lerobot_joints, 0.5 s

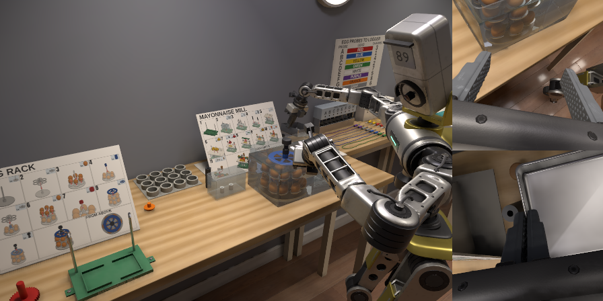R joints 74 82 -71 74 -97 73 35, 455 -605 1016, 31 -12 -94, -67 -74 -13, 2. L joints 90 61 -79 125 -62 53 -29, 357 64 1122, 3 -76 -64, -100 -3 0, 80. Torso joints 456. Base. Camera 400 1079 1617, 20 -89 -41, -97 -22 0
{"right_j1.pos": 74.4, "right_j2.pos": 82.1, "right_j3.pos": -71.0, "right_j4.pos": 73.5, "right_j5.pos": -97.4, "right_j6.pos": 73.5, "right_j7.pos": 34.8, "right_grip.pos": 2, "left_j1.pos": 89.6, "left_j2.pos": 60.7, "left_j3.pos": -79.4, "left_j4.pos": 125.1, "left_j5.pos": -62.1, "left_j6.pos": 53.0, "left_j7.pos": -29.3, "left_grip.pos": 73, "t1.pos": 456.1, "forward.pos": 0.0, "left.pos": 0.0, "turn_left.pos": 0.0}

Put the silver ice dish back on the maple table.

{"right_j1.pos": 72.7, "right_j2.pos": 71.4, "right_j3.pos": -80.1, "right_j4.pos": 53.3, "right_j5.pos": -100.0, "right_j6.pos": 63.5, "right_j7.pos": 29.1, "right_grip.pos": 0, "left_j1.pos": 89.9, "left_j2.pos": 60.7, "left_j3.pos": -79.2, "left_j4.pos": 125.1, "left_j5.pos": -61.8, "left_j6.pos": 53.3, "left_j7.pos": -29.2, "left_grip.pos": 73, "t1.pos": 453.3, "forward.pos": -0.1, "left.pos": 0.0, "turn_left.pos": 0.0}
